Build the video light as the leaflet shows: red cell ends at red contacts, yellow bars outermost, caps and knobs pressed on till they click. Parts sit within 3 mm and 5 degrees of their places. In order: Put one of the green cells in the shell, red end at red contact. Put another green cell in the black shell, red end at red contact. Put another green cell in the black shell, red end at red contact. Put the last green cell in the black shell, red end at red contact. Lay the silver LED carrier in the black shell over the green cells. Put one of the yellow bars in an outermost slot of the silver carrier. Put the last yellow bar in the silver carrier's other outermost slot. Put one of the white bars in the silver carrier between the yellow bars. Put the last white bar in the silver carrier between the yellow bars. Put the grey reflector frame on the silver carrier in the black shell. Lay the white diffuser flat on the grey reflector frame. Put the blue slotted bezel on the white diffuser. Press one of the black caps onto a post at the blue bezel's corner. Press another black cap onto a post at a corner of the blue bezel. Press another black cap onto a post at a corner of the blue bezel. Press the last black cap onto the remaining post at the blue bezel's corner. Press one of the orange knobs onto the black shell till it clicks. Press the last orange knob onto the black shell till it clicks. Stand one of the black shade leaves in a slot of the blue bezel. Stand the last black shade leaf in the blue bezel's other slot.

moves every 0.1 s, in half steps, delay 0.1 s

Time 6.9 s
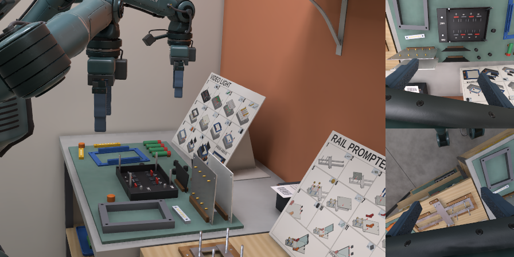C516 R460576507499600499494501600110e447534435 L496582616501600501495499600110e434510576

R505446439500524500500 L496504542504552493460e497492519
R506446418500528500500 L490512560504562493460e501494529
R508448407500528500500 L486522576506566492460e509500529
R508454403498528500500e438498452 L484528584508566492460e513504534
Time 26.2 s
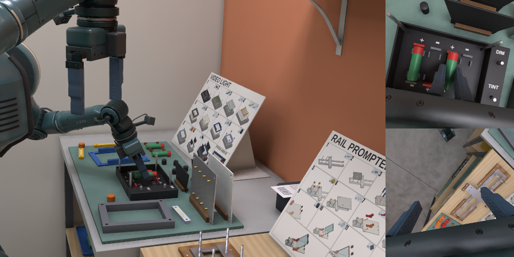C516 R463559471500600499537501593110e423534416 L475649625541590513531500405016e388619651

L500520500
L500518500
L500512500
L500504500498500500500
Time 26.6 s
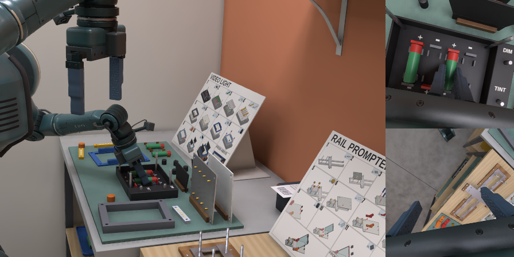C516 R463559472500600499537501593110e423534416 L475653626541590513531500405016e386620651

hold
hold
L500502500500500500510
L500502500500500500505
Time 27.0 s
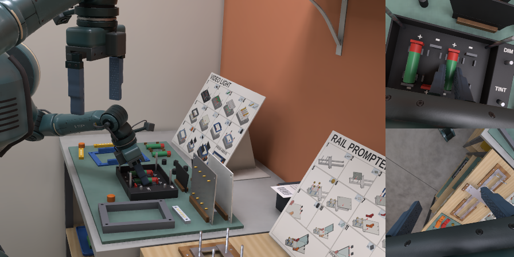C516 R463559471500600499537501593110e423534416 L475653626541591513531499405021e386620651

L500498500
L500482500
L497464505500500500507
L480456526
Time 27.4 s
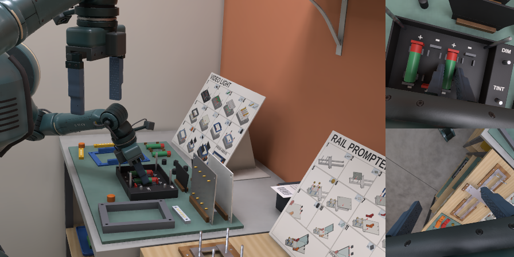C516 R463559471500600499537501593110e423534416 L475651626541591512531499405023e386620651

L463458551
L460468580e437456528
L474476600
L493484609
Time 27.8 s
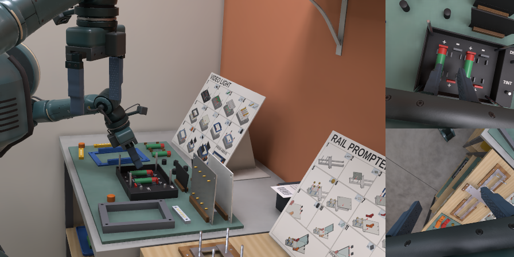C516 R463559471500600499537501593110e423534416 L468643641541591512531499405028e376611657

L510488613
L523492614
L532494611
L540498608
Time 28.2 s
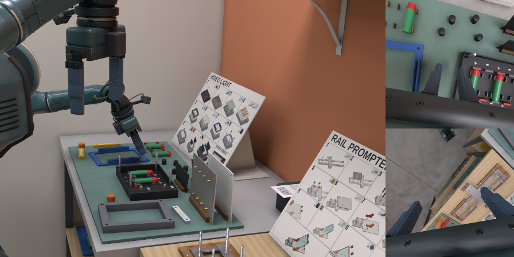C516 R463559471500600499537501593110e423534416 L470641662540591512531499405028e374607659

L545500606
L548504601502498500500
L546506592
L536512569
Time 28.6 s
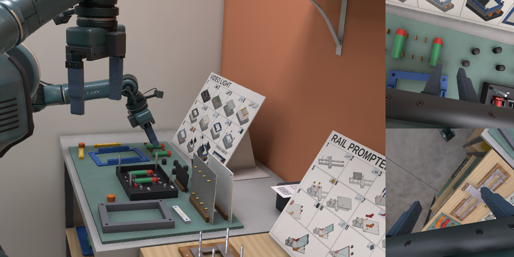C516 R463559471500600499537501593110e423534416 L480641683540591512531499405028e383601663

L526514545
L514510521
L504504507
hold
